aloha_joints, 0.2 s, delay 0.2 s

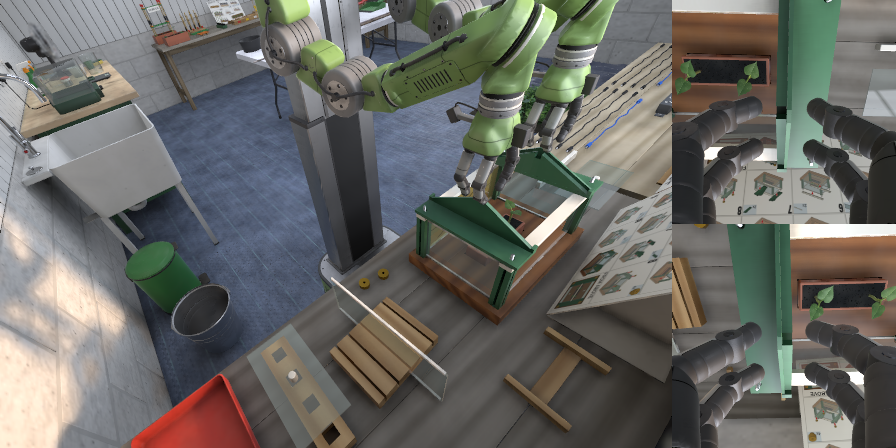R joints -11 -2 55 62 114 155 36, 515 -110 272, 0 0 -100, 1 100 0, 32, tips 18 -24 146, 18 24 147, -18 24 147, -18 -24 147. L joints -12 -8 72 46 55 -141 -24, 517 107 273, 0 0 -100, 1 100 0, 32, tips 18 24 147, 18 -24 147, -18 -24 147, -18 24 147. Torso joints 840. Base. Camera 753 -567 661, -64 36 -68, 61 78 -17
[-0.204, -0.139, 1.251, 0.800, 0.961, -2.464, -0.414, 0.26, 0.018, 0.024, 0.147, 0.018, -0.024, 0.147, -0.018, -0.024, 0.147, -0.018, 0.024, 0.147, -0.199, -0.036, 0.962, 1.090, 1.984, 2.708, 0.620, 0.25, 0.018, -0.024, 0.146, 0.018, 0.024, 0.147, -0.018, 0.024, 0.147, -0.018, -0.024, 0.147, 0.840, 0.000, 0.000, 0.000]

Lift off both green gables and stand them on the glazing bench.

[-0.210, -0.139, 1.208, 0.828, 0.920, -2.424, -0.450, 0.23, 0.018, 0.021, 0.147, 0.018, -0.021, 0.147, -0.018, -0.021, 0.147, -0.018, 0.022, 0.147, -0.201, -0.012, 0.898, 1.115, 2.020, 2.667, 0.656, 0.23, 0.018, -0.022, 0.146, 0.018, 0.022, 0.147, -0.018, 0.021, 0.147, -0.018, -0.021, 0.147, 0.840, 0.000, 0.000, 0.000]
